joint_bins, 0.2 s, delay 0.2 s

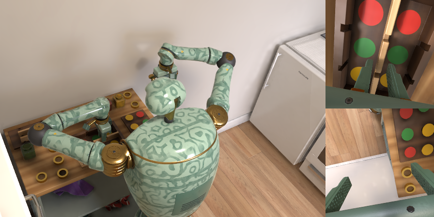R joints 126 48 -94 115 -108 118 -152, 431 -200 1065, 0 0 -100, 0 100 0, 110. L joints 103 46 -95 131 121 -104 27, 383 161 915, 0 0 -100, 100 -1 0, 26. Torso joints 259. Base. Camera -627 591 2238, 56 -43 -71, -52 -85 10

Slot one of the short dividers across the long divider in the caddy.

128 128 128 128 128 128 128 255 135 144 132 117 142 117 106 61 128 128 128 128
